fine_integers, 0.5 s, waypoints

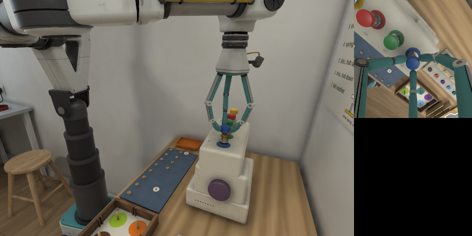R 644 -176 290, 0 0 -100, 7 -100 0, 28, tips 0 -20 199, 19 9 200, -18 11 199. Base. Camera 615 -671 500, -20 91 -36, 98 22 1
64364,-17606,29033,-31387,-1086,38,2838,0,-2047,19875,1856,913,19995,-1764,1067,19921,0,0,0

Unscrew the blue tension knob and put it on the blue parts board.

64385,-17593,28969,-26885,16260,73,2765,0,-1989,19865,1846,917,19992,-1777,1066,19916,0,0,1
